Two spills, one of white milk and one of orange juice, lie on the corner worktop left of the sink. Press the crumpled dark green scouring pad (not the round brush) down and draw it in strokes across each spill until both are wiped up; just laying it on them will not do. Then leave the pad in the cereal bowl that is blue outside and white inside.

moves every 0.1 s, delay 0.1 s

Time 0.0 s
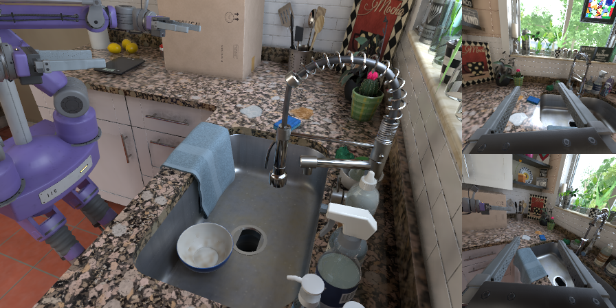C535 R427548411578516560562495421080e305532447 L469554503594507466468483407080e316540481

hold
R500497500 L500497500
R501488500e501491500 L501488500e501491499
R501480499e501482501 L501480499e502483497
R502477499500500500500e502479501 L502477499500500500500e502479496
R502481499e501481502 L503480499e503481495
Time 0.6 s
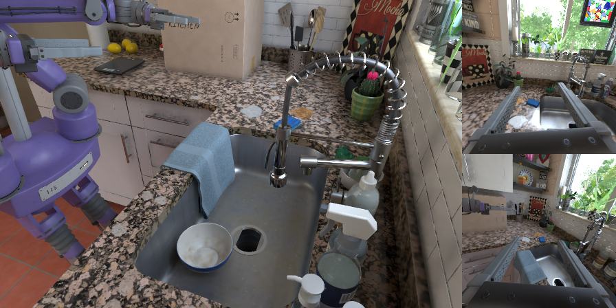C535 R427540411578515560561494421080e306526447 L469545503594507466468483407080e316534479

R499485500e501482502 L501481500500500499500e504482495
R498494501e501490502 L500489500e503489497
R499501501
hold
hold
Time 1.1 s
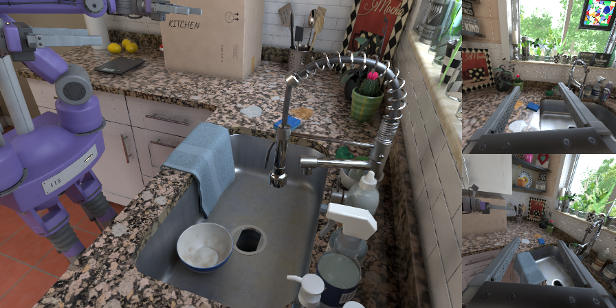C535 R428537411578516560561495421080e306521448 L470541503594506466467484407080e317529478

hold
L510504495500501501500
L518510490501502501500
L525517486503503502500
L531522483504504503500
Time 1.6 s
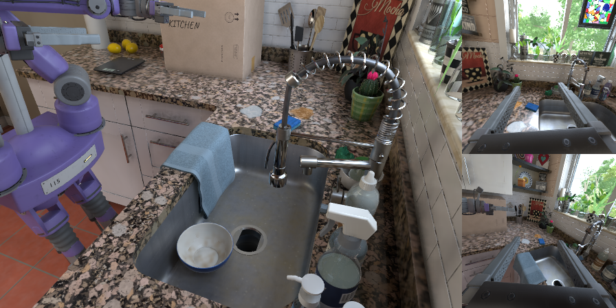C535 R427536411578516560562494421080e306521448 L476545499593508464465485408080e322525485

L537524479504505503500
L540526478504505503500
L540527477505505504500
L539527478505505504500
L538526478505505504500
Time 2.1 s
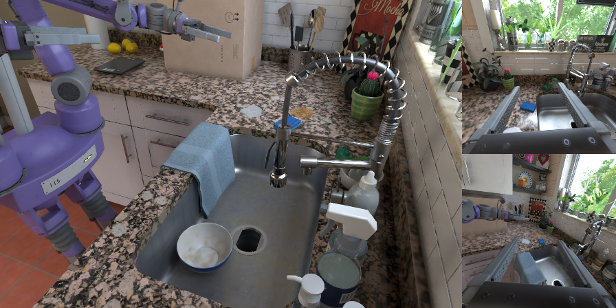C535 R427536411578516560561494421080e306521448 L496558488589516457458490410080e341517496

L539526478504505504500
L539526478504505504500
L539526478505505504500
L539526478505505503500
L539527478504505503500
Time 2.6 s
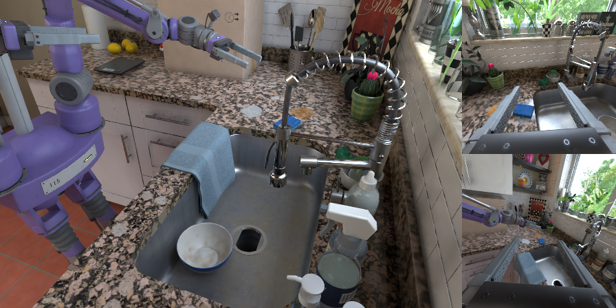C535 R427536411578516560561494421080e306521448 L520574474582526449449495414080e375516501

L539527478504505504500
L539526479505505504500
L538526479505505503500
L538526478504505503500
L537527477504504503500
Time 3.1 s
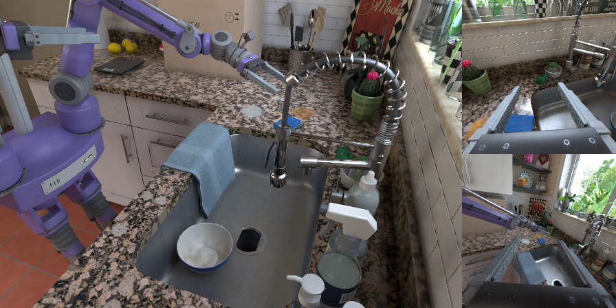C535 R427536411578516560561494421080e306522448 L542589462575536444441498419080e401526500

L536528476504504503500
L534530476503503502500
L532531475502502502500
L529530474501502501500
L526528476
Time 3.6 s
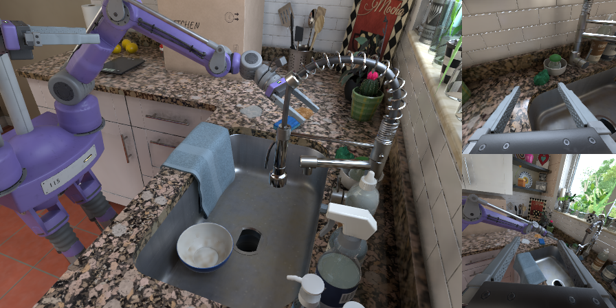C535 R427536411578516560561494421080e306522448 L559605450570542442437499423080e418539496

L519522482501500500500
L511514488
L504506494
L501502499
hold
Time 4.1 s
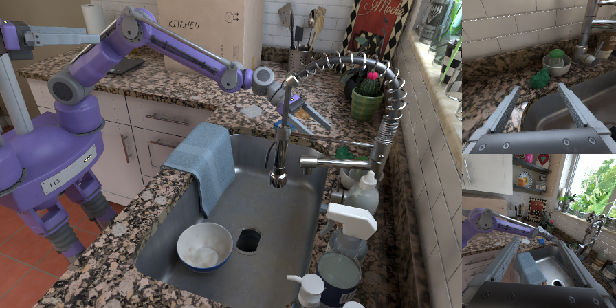C535 R427536411578516560561494421080e306521448 L566613442570542442436500423080e427550492

hold
L504503496500500501500
L509507491
L515511486501500501500
L519514483501500501500
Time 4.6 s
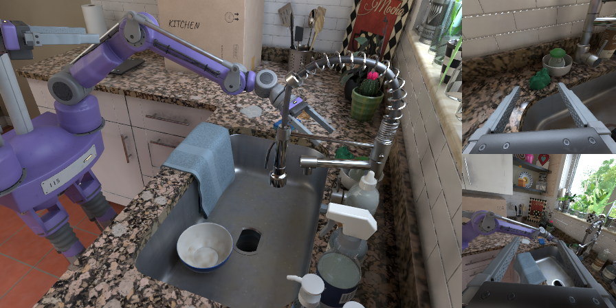C535 R427536411578516560561494421080e306521448 L569616440569543442436500423080e429553491

L519515482501500501500
L518513484501500501500
L516511486
L513510488500500500492
L511508490
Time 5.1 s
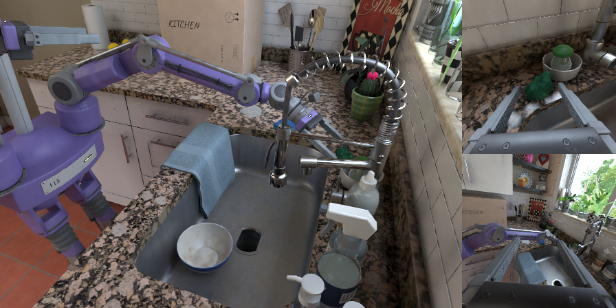C535 R427536411578516560561494421080e306521448 L579623430568545443436500423080e437572487

L509506492
L505503496500500500492
hold
L500500501500500500492
hold
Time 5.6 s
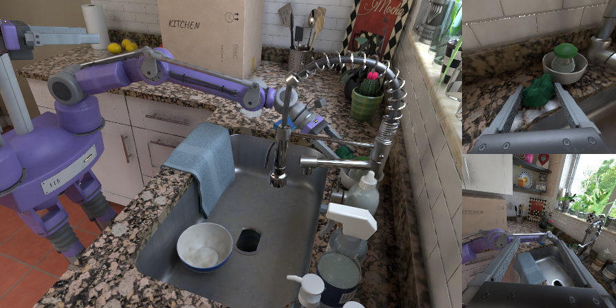C535 R427536411578516560561494421080e306521448 L582625428568545443436500423059e439577486

L500500500500500500492
hold
L500500500500500500492
hold
L500500500500500500492
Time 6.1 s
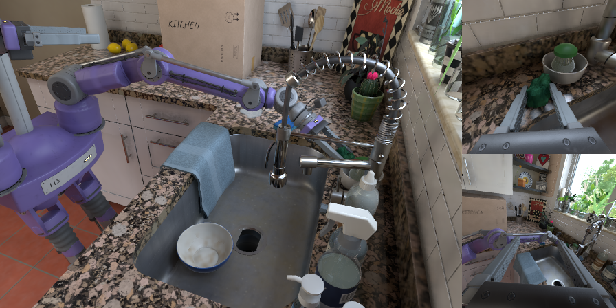C535 R427536411578516560561494421080e306521448 L582625428568545443436500423044e439577486

hold
L501500500500499500492
hold
L500500500500500500492
hold
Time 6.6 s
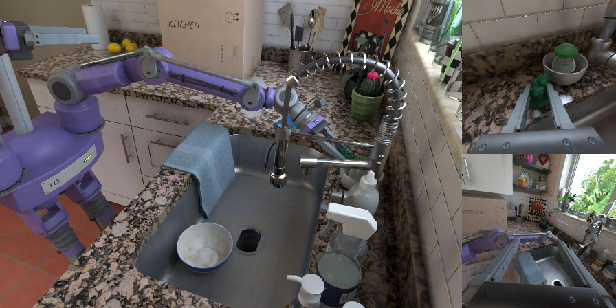C535 R427536411578516560561494421080e306521448 L582625428569545443436500423027e439577486

L500499501500500500492
L497493504
L494486509500500500492
L491477516
L489472522501499501500
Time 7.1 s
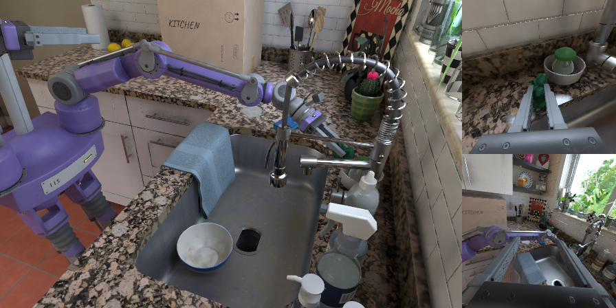C535 R427536411578516560562494421080e306521448 L580620431569545443436500423020e438572487

L488476531502497502492
L488483540502494504500
L490491548502492505500
L491498551503491506500
L492501552504490506492
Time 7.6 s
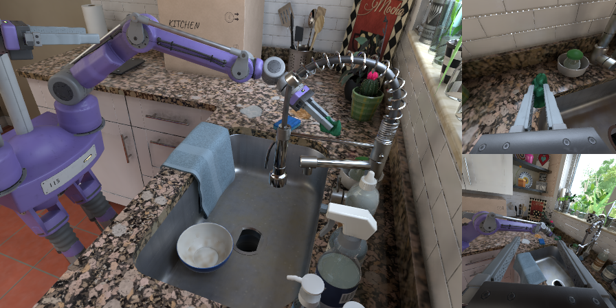C535 R427536411578515560562494421080e306521448 L574611453571551452445499417017e430554493

L492502552504490506500
L491503551504490507500
L491505550504491506500
L492510546503493504493
L493515539502495503500
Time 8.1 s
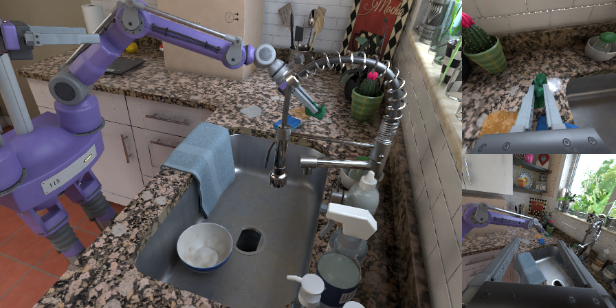C535 R427536411578516560562494421080e306521448 L568614483572563470461500408016e424545502

L494514528
L496511518
L498506508
hold
hold
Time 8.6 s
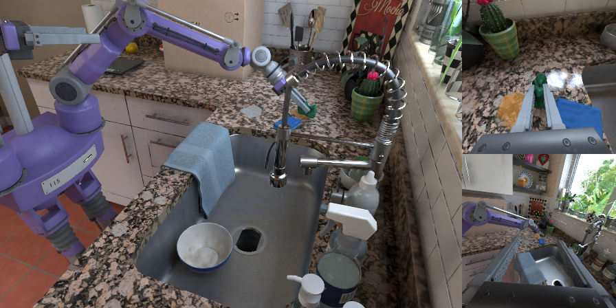C535 R427536411578516560561494421080e306521448 L566618492571564472463500407016e424545504

L501509500500500500507
L502517502
L504519508
L506516514500500500507
L509510522
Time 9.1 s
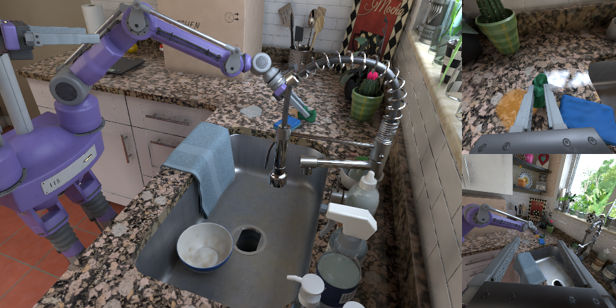C535 R427536411578516560561494421080e306521448 L568625495572564472463500407020e426548505

L512505528500500501507
L514503532
R502500501 L514502533501499500507
L513502533
L511502532501500500507
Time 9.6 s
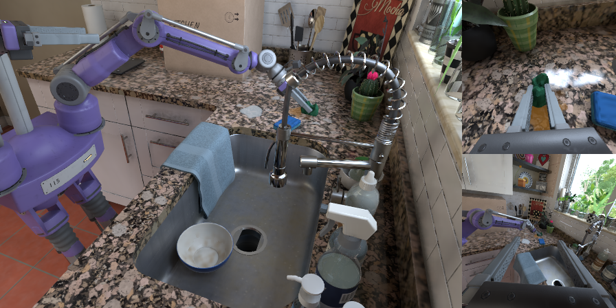C535 R427536411578516560561494421080e306521448 L574626509571564471463499407022e431555511

L501502529
L489502524501499500507
L481502508
L479502491501500501507
L483501477
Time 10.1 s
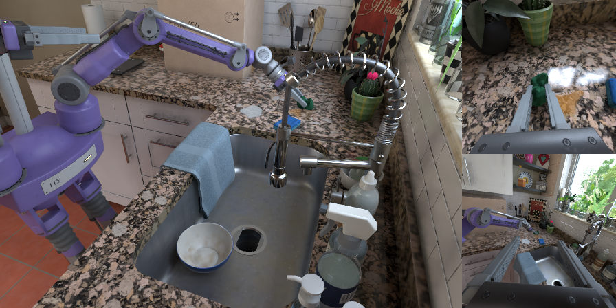C535 R427536411578516560561494421080e306521448 L570626519572563472464500407024e430554516

L486501470
L487502467
L487502467
L487501467
L485501471
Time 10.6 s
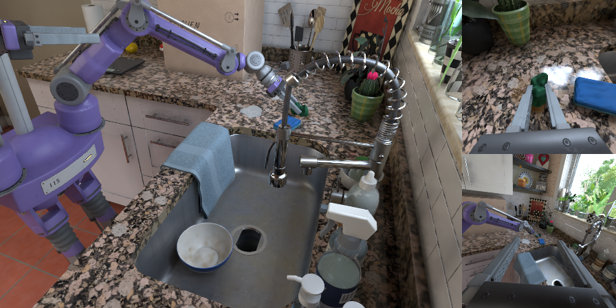C535 R427536411578516560561494421080e306521448 L561626502572564472464501407024e424545508

L479502487
L476502505
L487501519
L501501528
L510502532
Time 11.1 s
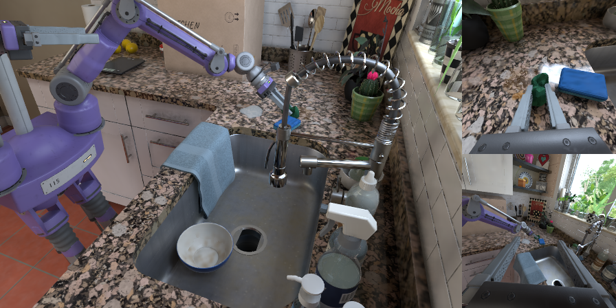C535 R427536411578515560561494421080e306521448 L554626506572564472463500407024e420541509

L513502532
L513502532
L512500532
L509495529
L503489522
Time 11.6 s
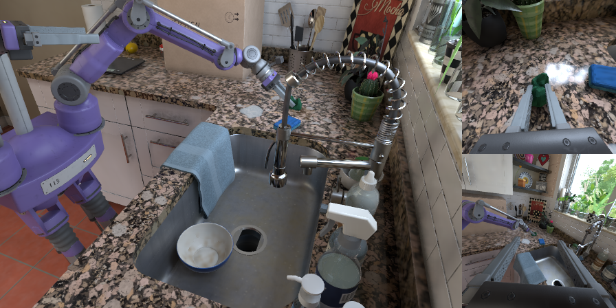C535 R427536411578516560562494421080e306521448 L560625522571564472463500407024e424546516

L489481511
L475477501500499500500
L463485497
L456496496
L455502496500499500500
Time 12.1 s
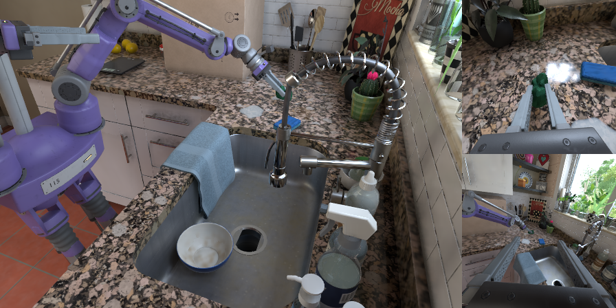C535 R427536411578515560562494421080e306521448 L548618524572564473464500407023e415537515

L457503496
L467502496
L478501497
L489501499
hold
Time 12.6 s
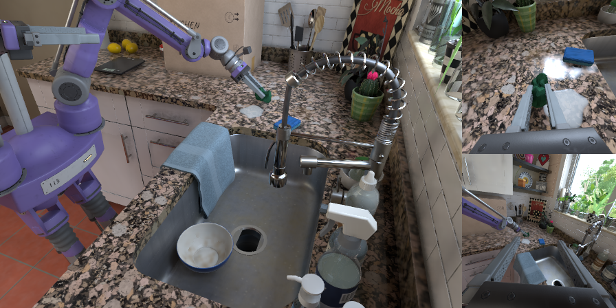C535 R427536411578516560562494421080e306521448 L530618522572564473465500406023e403527512

hold
hold
L500509500
L500518499
L498519492
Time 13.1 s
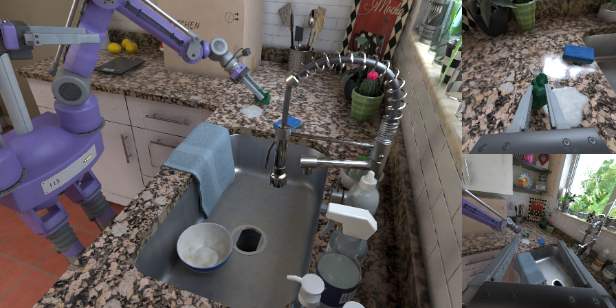C535 R427536411578516560561494421080e306521448 L530622522572564473465500406023e404528512

L494516484
L491509476
L489503470500500501500
L488502467
L488502467
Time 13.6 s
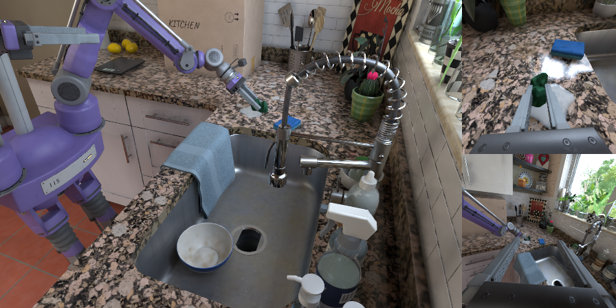C535 R427536411578516560561494421080e306521448 L525626509572564474466500406024e402527508

L488502467
L487502468
L482502475
L478501486
L482501504
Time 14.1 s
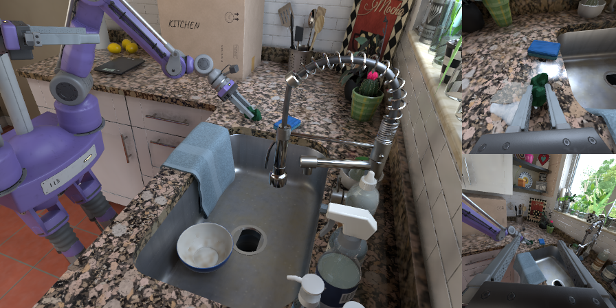C535 R427536411578516560561494421080e306521448 L516626496572564474466500406024e396523504

L491502520
L501502530
L509501533
L513501534
L513502534
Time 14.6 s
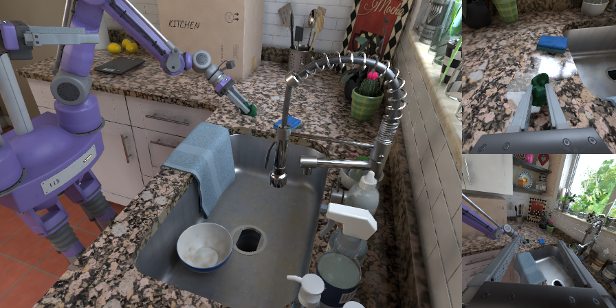C535 R427536411578515560562494421080e306521448 L517626510572564473465499406024e398524508

L513502534
L511501534
L502501531
L491502525
L483502508
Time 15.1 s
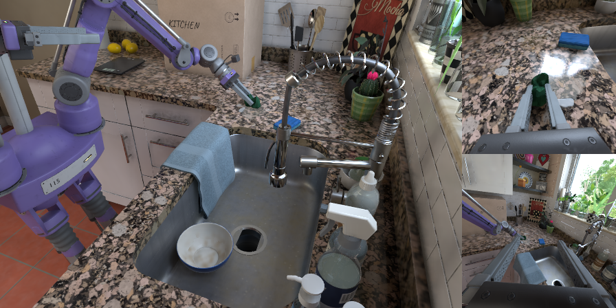C535 R427536411578516560562494421080e306521448 L519626524572564473465499406024e401526513

L480501490
L482501477
L485501470
L487502467
L488501467
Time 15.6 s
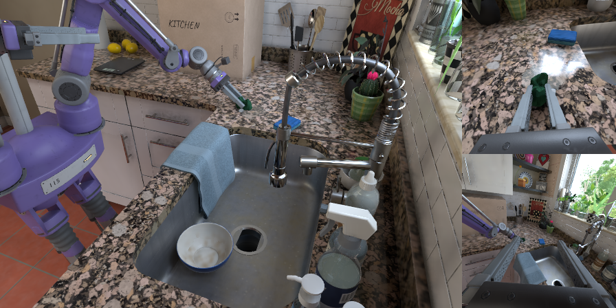C535 R427536411578516560561494421080e306521448 L510626514572564474466500406024e394522508

L488501467
L489498467
L491485471
L493473474
L493472470
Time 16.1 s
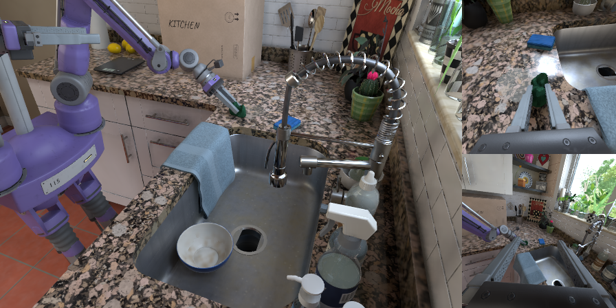C535 R427536411578516560561494421080e306521448 L504620498571565474465500406024e383518503

L493477465
L494483470
L496489479
L498495490
hold
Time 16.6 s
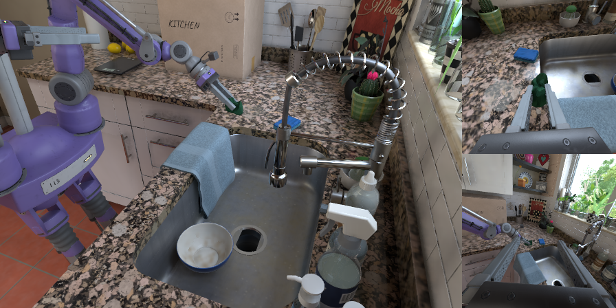C535 R427536411578516560562494421080e306521448 L502612485572565474465500406023e374516501

L500500500
hold
R500500499 L500500498
R499500494500502500500 L498500491501502501500
R498500488500504500500 L496500482503504503500
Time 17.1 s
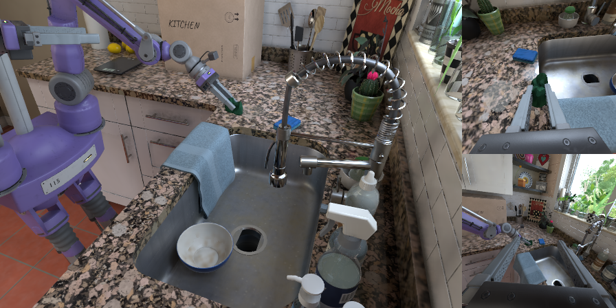C535 R427536410579516559561494421080e306521448 L501612483571565473464500407023e373516501

R497501480499506501500 L494501470505506505500
R496501473499508501500 L492501459506508507500
R495501470499509500500 L490500453507509508500
R494501471499509500500 L490500450507509508500
R495500477500508500500 L490500450507510508500
